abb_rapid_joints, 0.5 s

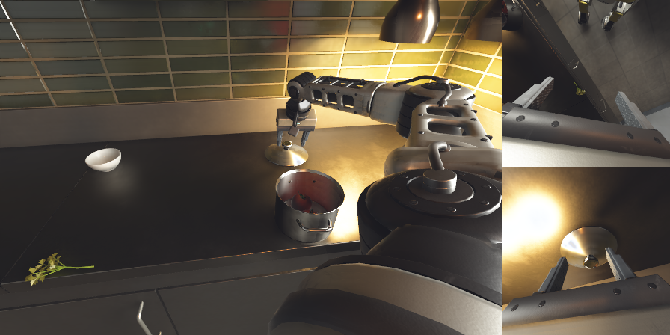R joints 71 89 -77 74 78 -69 42, 385 -670 103, 20 -27 -94, 81 59 0, 68. L joints 148 2 -104 67 147 -103 65, 340 -33 454, 0 0 -100, 0 100 0, 110. Torso joints 476. Camera 93 -70 465, 49 -65 -58, -80 -61 0
T_ROB_R: MoveAbsJ [71.2,89.5,-77.0,74.4,78.4,-69.2,41.6], vmax, fine, tool0;
T_ROB_R: g_MoveTo 67.5;
T_ROB_L: MoveAbsJ [147.9,2.0,-104.2,67.4,147.4,-103.3,64.9], vmax, fine, tool0;
T_ROB_L: g_MoveTo 110.0;
Set_torso [475.9];

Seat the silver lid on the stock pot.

T_ROB_R: MoveAbsJ [71.2,76.9,-75.8,51.3,76.9,-65.7,35.0], vmax, fine, tool0;
T_ROB_L: MoveAbsJ [147.9,2.0,-104.2,67.3,147.5,-103.3,64.9], vmax, fine, tool0;
